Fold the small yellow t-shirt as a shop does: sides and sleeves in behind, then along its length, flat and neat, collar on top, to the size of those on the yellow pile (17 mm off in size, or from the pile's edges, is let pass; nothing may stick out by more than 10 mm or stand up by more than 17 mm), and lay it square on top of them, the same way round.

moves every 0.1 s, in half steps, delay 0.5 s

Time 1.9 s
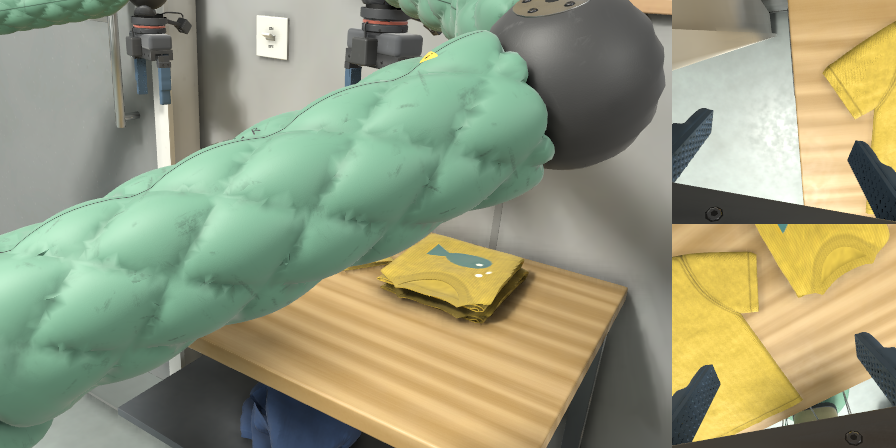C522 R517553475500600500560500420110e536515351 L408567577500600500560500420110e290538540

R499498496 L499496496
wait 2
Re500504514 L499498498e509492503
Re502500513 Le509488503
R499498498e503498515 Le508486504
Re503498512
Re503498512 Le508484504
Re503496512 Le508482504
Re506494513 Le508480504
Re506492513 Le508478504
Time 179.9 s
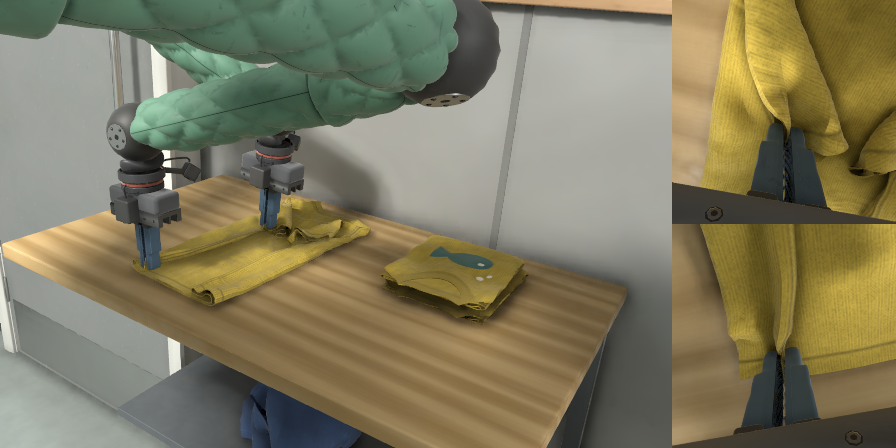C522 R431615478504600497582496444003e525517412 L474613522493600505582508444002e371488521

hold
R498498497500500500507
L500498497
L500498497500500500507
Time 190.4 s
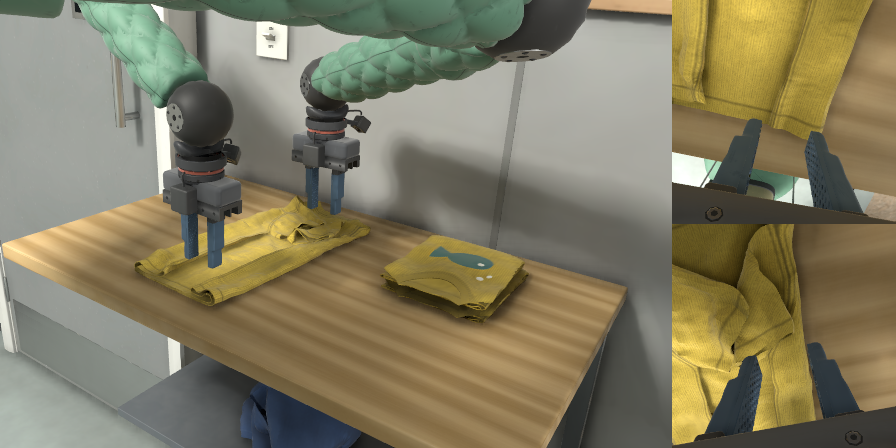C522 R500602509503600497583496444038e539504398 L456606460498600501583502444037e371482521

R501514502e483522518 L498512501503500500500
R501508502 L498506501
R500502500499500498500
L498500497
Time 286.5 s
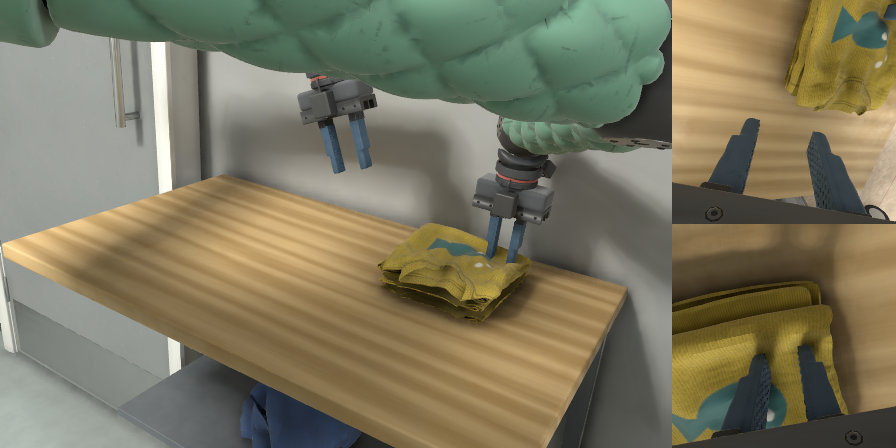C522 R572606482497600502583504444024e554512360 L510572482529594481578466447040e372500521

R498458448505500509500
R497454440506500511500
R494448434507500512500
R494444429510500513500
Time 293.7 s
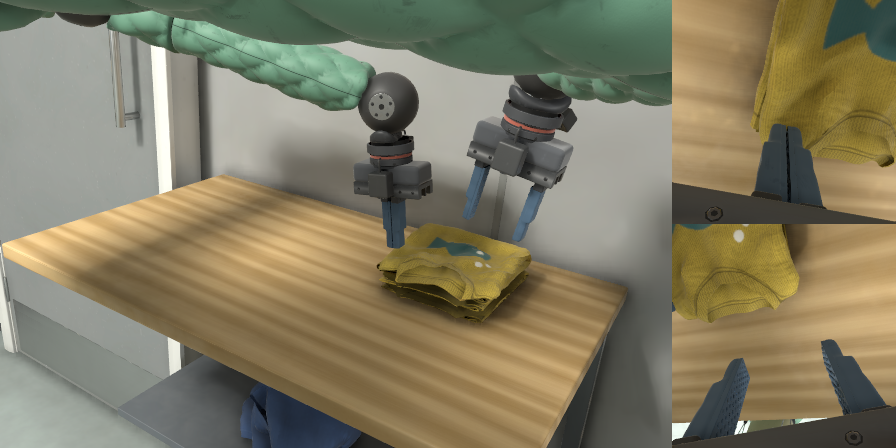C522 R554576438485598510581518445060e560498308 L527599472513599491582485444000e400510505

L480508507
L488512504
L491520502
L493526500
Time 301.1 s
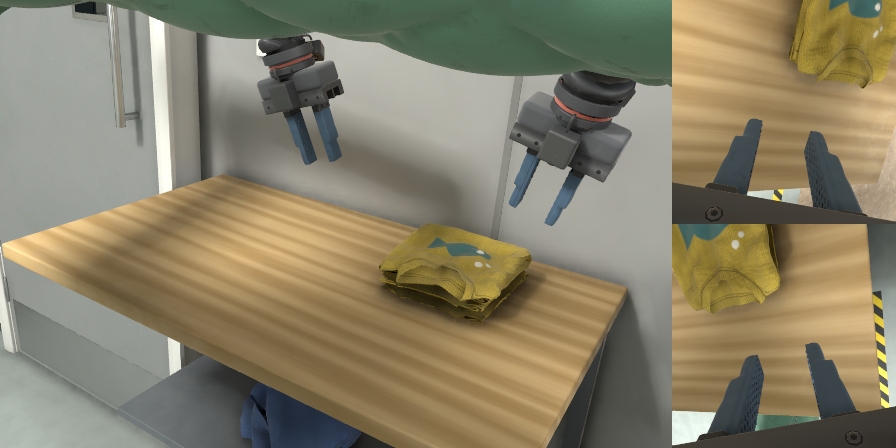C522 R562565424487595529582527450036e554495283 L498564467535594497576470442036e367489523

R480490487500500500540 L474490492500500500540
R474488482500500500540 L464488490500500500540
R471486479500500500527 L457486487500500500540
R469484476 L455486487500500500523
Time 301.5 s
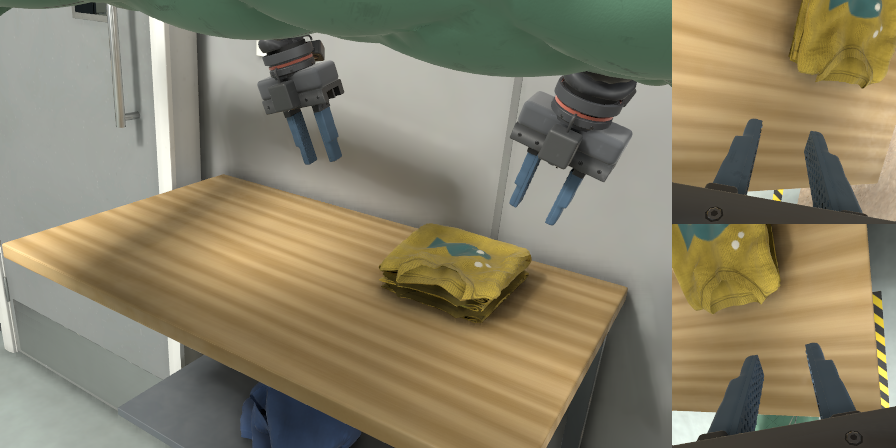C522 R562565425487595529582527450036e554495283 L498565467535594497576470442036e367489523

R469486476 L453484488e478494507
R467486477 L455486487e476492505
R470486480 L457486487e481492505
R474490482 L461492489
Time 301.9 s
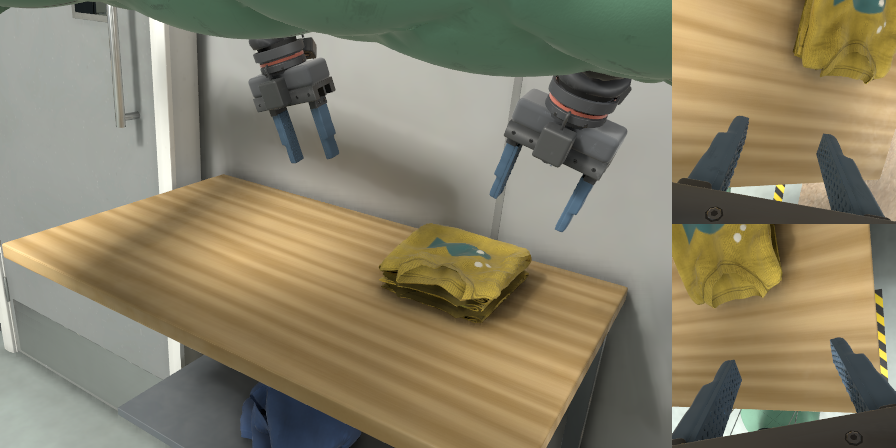C522 R558563422486595529582527450083e553495280 L493563465535594497576470442076e362488524

R479486486 L470488490
L481494495
hold
hold
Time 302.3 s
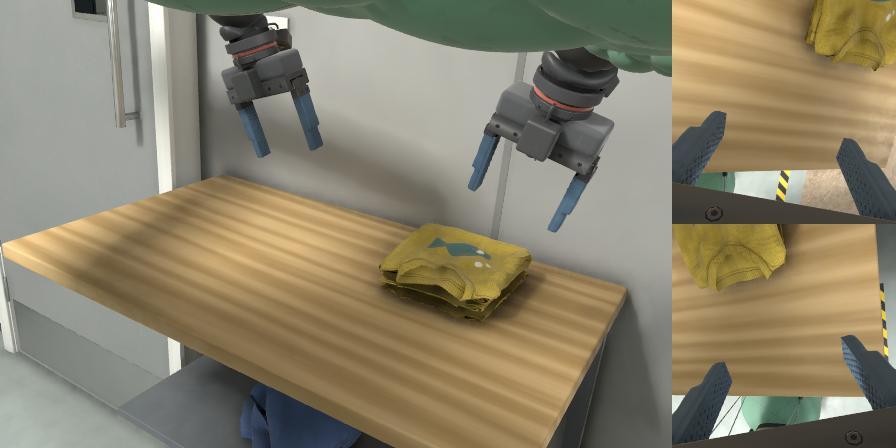C522 R552561417486595529582527450090e551494275 L484561463535594497576470442090e356486526

hold
R496496498
hold
hold
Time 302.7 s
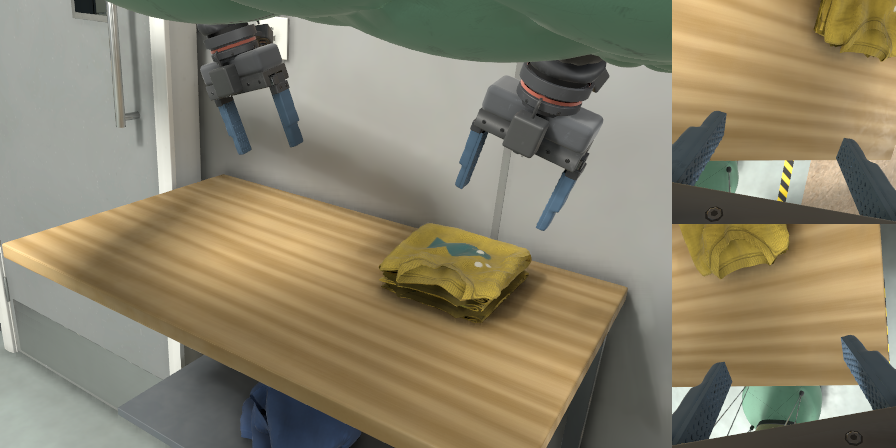C522 R549560415486595529582527450090e551493273 L479559461535594497576470442090e353485526

R496496498
R496496498
hold
hold
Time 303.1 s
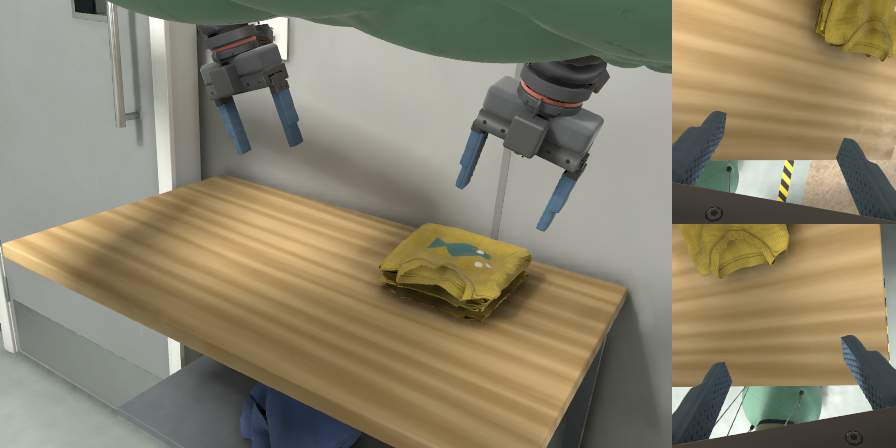C522 R549560415486595529582527450090e550493273 L480560461535594496576470442090e353485526

hold
hold
hold
hold
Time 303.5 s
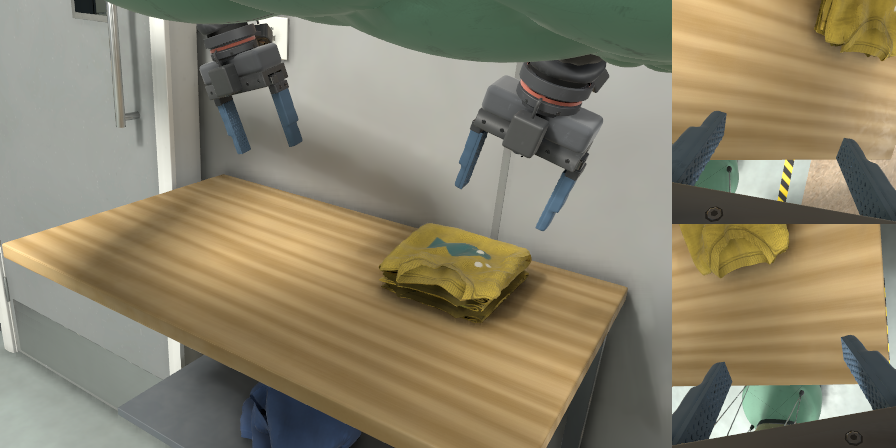C522 R549560415486595529582527450090e550493273 L480559461535594497576470442090e353485526

hold
hold
hold
hold
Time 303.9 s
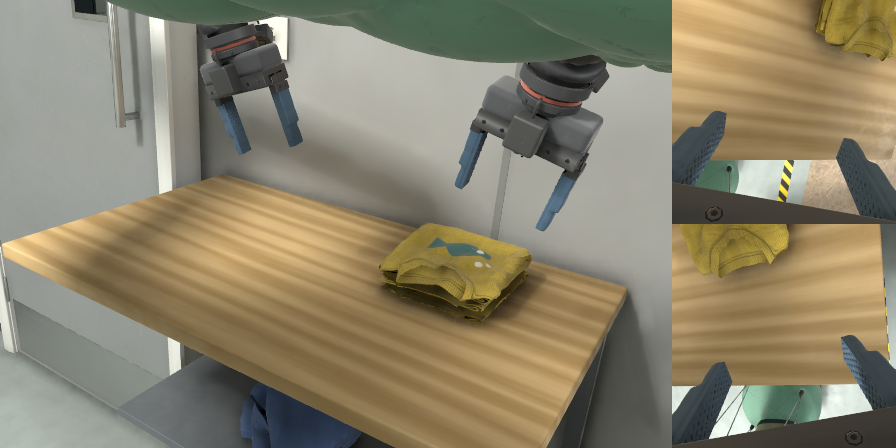C522 R549560415486595529582527450090e550493273 L480559461535594496576470442090e353485526

hold
hold
hold
hold
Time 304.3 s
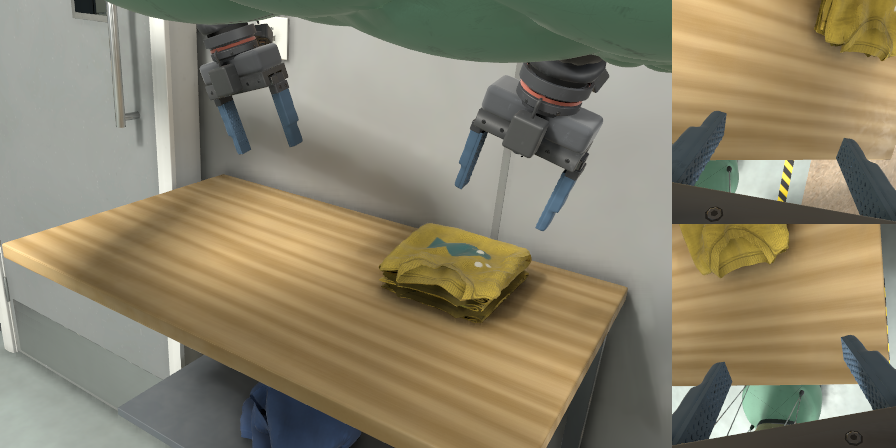C522 R549560415486595529582527450090e550493273 L480559461535594496576470442090e353485526

done
